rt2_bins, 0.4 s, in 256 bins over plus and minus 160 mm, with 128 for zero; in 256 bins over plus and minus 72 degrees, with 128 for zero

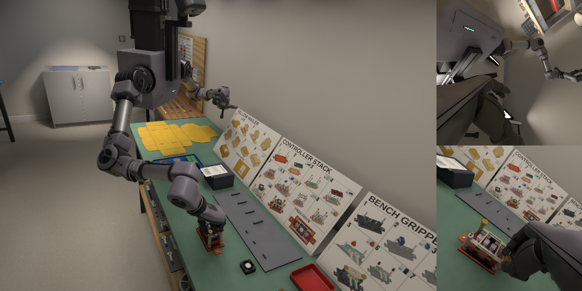R 505 -488 88, 0 0 -100, 71 71 0, 8, tips 15 35 124, 21 58 125, 5 59 124, -11 40 63, -27 38 56. L 359 107 349, 74 -64 18, 66 65 -39, 96, tips 15 12 123, 26 -105 124, 5 -106 125, -16 -106 122, -40 -102 103. Base. Camera 694 -1106 727, -26 86 -44, 95 32 7

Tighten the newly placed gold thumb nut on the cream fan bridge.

0 129 128 128 128 128 73 255 130 136 124 127 123 126 128 123 126 128 128 126 128 129 126 128 128 128 128 128 128 0 128 128 128 128 128 128 128 128 128 128 128 128 128 128 128 128 128 128
